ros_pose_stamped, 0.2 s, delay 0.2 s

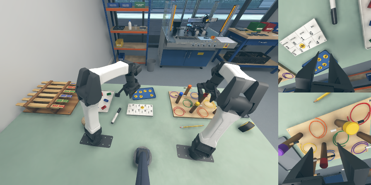R 375 -409 917, 1 1 -100, 6 100 1, 75. L 355 141 911, 7 -5 -100, 60 80 0, 34. Camera -81 9 1444, 67 8 -74, 12 -99 0
right_pose: {position: {x: 0.3750, y: -0.4088, z: 0.9174}, orientation: {x: 0.031, y: 0.999, z: 0.003, w: 0.005}}
right_gripper: {position: 0.0750}
left_pose: {position: {x: 0.3549, y: 0.1410, z: 0.9114}, orientation: {x: 0.317, y: 0.947, z: -0.013, w: 0.044}}
left_gripper: {position: 0.0340}

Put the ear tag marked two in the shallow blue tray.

left_pose: {position: {x: 0.3406, y: 0.0867, z: 0.9088}, orientation: {x: 0.390, y: 0.918, z: -0.022, w: 0.061}}
left_gripper: {position: 0.0310}
